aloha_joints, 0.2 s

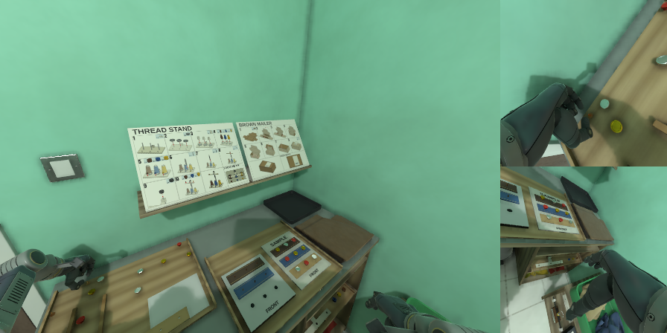R joints 93 15 -55 135 22 -102 -4, 345 -363 107, 5 -4 -100, 95 -31 6, 96, tips 15 -12 123, 21 106 124, 4 106 125, -13 107 122, -28 104 102. L joints 47 67 -37 27 53 -57 -34, 632 557 25, 0 0 -100, -100 -7 0, 8, tips 17 -30 106, 18 -64 108, 6 -43 75, -10 -40 66, -22 -39 60. Torso joints 532. Base. Camera 126 -9 636, 94 -10 -34, -10 -99 0
[0.825, 1.172, -0.647, 0.465, 0.931, -0.994, -0.585, 0.09, 0.017, -0.030, 0.106, 0.018, -0.064, 0.108, 0.006, -0.043, 0.075, -0.010, -0.040, 0.066, -0.022, -0.039, 0.060, 1.622, 0.266, -0.968, 2.356, 0.387, -1.773, -0.063, 1.00, 0.015, -0.012, 0.123, 0.021, 0.106, 0.124, 0.004, 0.106, 0.125, -0.013, 0.107, 0.122, -0.028, 0.104, 0.102, 0.532, 0.000, 0.000, 0.000]

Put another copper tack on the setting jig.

[0.819, 1.164, -0.643, 0.448, 0.932, -0.976, -0.598, 0.08, 0.017, -0.030, 0.106, 0.017, -0.064, 0.108, 0.006, -0.043, 0.075, -0.010, -0.040, 0.067, -0.021, -0.039, 0.060, 1.622, 0.267, -0.968, 2.356, 0.386, -1.773, -0.062, 1.00, 0.015, -0.012, 0.123, 0.021, 0.106, 0.124, 0.004, 0.106, 0.125, -0.013, 0.107, 0.122, -0.028, 0.104, 0.102, 0.532, 0.000, 0.000, 0.000]
